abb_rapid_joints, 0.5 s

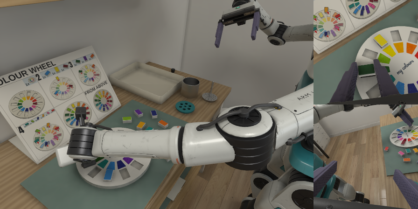R joints 61 36 -37 100 -63 89 -16, 400 -37 340, -27 81 -52, 90 2 -43, 128. L joints 66 60 -79 39 -54 52 -65, 612 561 66, 56 -27 -78, -43 -90 0, 37. Torso joints 391. Base. Camera 193 780 576, 46 -67 -58, -81 -59 4
T_ROB_R: MoveAbsJ [61.0,35.6,-37.0,100.0,-62.5,89.0,-15.7], vmax, fine, tool0;
T_ROB_R: g_MoveTo 128.0;
T_ROB_L: MoveAbsJ [65.9,60.1,-79.2,38.7,-53.5,52.4,-64.9], vmax, fine, tool0;
T_ROB_L: g_MoveTo 36.6;
Set_torso [391.3];
Set_base [0.0,0.0,0.0];

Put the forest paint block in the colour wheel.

T_ROB_L: MoveAbsJ [64.8,58.9,-78.9,37.2,-53.1,51.8,-65.8], vmax, fine, tool0;
T_ROB_L: g_MoveTo 26.7;
